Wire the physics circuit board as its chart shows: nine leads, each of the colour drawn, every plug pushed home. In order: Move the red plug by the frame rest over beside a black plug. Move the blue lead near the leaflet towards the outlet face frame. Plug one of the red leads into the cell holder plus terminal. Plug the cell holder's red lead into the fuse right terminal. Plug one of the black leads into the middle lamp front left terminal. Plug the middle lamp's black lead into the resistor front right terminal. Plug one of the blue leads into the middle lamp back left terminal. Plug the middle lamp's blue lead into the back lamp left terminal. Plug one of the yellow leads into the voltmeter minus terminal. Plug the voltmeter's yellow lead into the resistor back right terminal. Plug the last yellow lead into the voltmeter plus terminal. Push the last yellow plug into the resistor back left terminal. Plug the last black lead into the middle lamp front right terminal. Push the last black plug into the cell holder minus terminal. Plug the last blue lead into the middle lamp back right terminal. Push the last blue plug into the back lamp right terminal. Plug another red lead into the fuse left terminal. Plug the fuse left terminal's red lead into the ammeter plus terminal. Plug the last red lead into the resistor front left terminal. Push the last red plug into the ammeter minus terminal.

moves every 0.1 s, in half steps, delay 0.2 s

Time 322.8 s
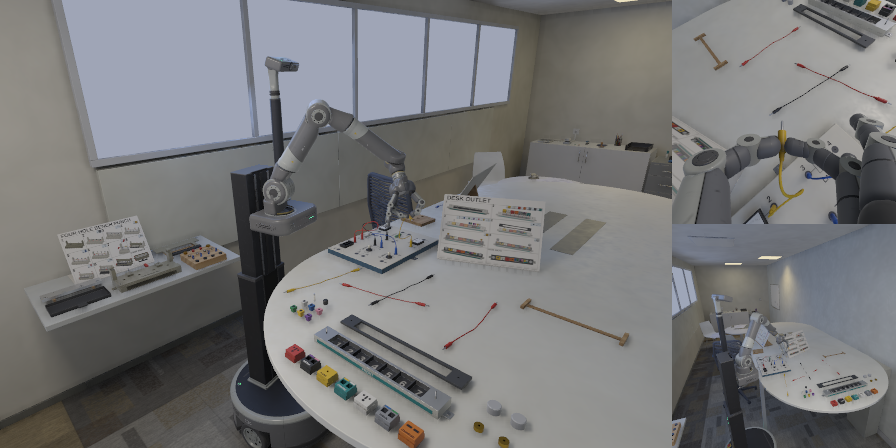C520 R572643656514577438401516497004t500484659i530594676m500511661r470595677e479538687

R461484535540556500500
R463488537541558496500
R464490539539560491500
R464492541535564489500
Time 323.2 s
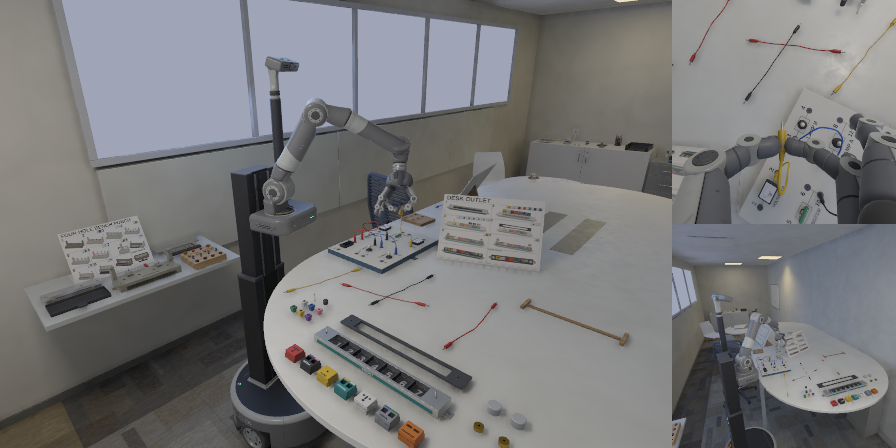C520 R562639665494592460409511540004t500484659i530594676m500511661r470595677e476537685

R466496545531568485500
R472498548526572480500
R478498548516574477500
R483498551508574475500
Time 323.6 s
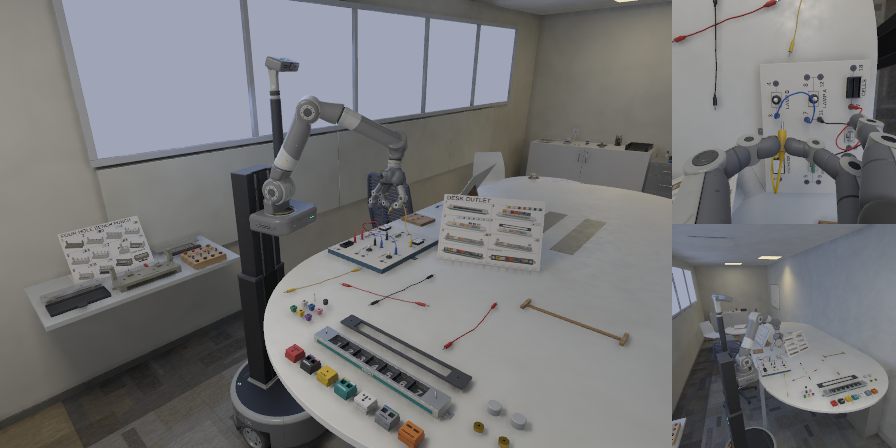C520 R555638675492599488441505581004t500484659i530594676m500511661r470595677e469534683

R492500547502570474500
R500502540498562476500
R503502536496556478500
R505502535496554478500
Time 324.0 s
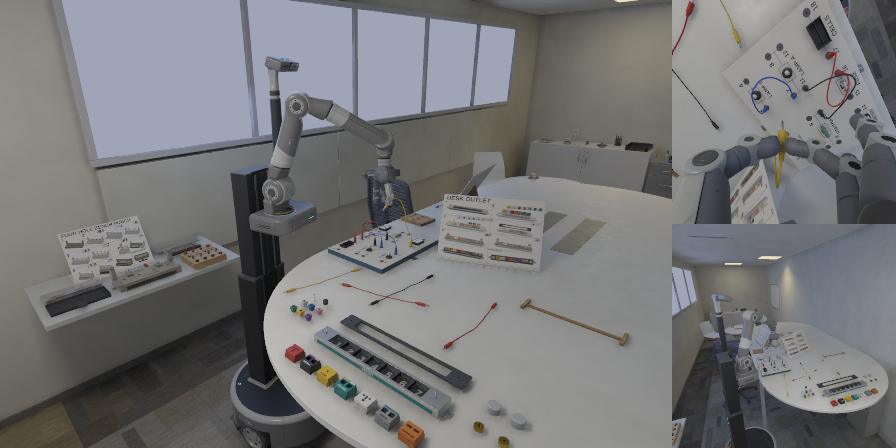C520 R552638686507599493494508600004t500484659i530594676m500511661r470595677e458529689

R507504533498552478500
R509506531498550478500
R511506531496548478500
R515508529496546476500
